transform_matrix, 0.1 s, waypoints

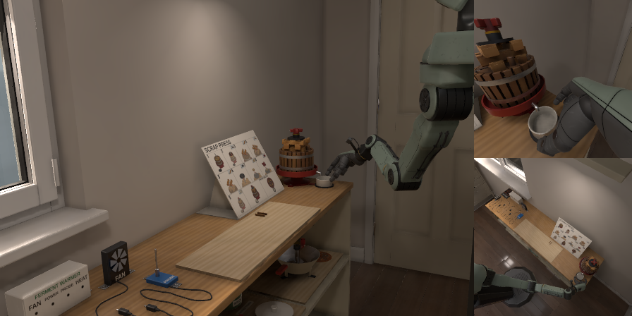R 759 -352 849, 43 50 -75, 75 -66 0, 57, tips 19 4 149, 19 108 150, 8 52 89, -13 48 79. Camera -533 1279 1408, 75 -63 -22, -65 -76 -4
matrix: 0.493 0.755 0.433 0.759 0.564 -0.656 0.502 -0.352 0.663 -0.003 -0.749 0.849; gripper: 0.057; thumb: 0.019 0.004 0.149; index: 0.019 0.108 0.150; middle: 0.008 0.052 0.089; ring: -0.013 0.048 0.079

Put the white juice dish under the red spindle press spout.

matrix: 0.495 0.756 0.429 0.749 0.569 -0.655 0.497 -0.365 0.657 -0.002 -0.754 0.863; gripper: 0.059; thumb: 0.019 0.002 0.149; index: 0.019 0.110 0.150
